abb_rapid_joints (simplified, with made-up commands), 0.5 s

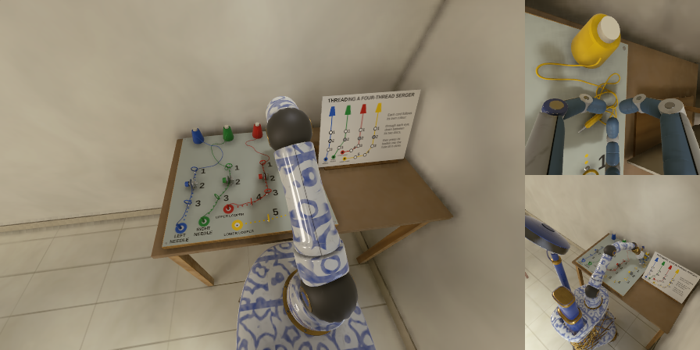R joints -14 47 -19 78 -23 37 131, 705 -95 824, 36 -45 -82, -43 -86 28, 21, tips 0 -18 133, 16 10 133, -16 10 133. Torso joints 408. Base. Head -6 51. Camera 15 143 1426, 62 -7 -78, -11 -99 0
MoveAbsJ [-13.7,46.9,-19.3,78.1,-23.0,37.5,130.8], v10, fine, tool0;
g_MoveTo 21.4;
Set_thumb [0.0,-18.3,132.9];
Set_index [16.1,9.5,132.5];
Set_middle [-16.4,9.7,132.6];
Set_torso [408.1];
Set_base [0.0,0.0,0.0];
Set_head [-6.5,51.4];

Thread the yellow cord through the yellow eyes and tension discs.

MoveAbsJ [-15.8,45.7,-20.7,86.1,-24.5,30.2,132.3], v80, fine, tool0;
g_MoveTo 22.0;
Set_thumb [0.0,-18.3,133.0];
Set_index [16.1,9.6,132.6];
Set_middle [-16.4,9.8,132.7];
Set_head [-6.4,51.4];
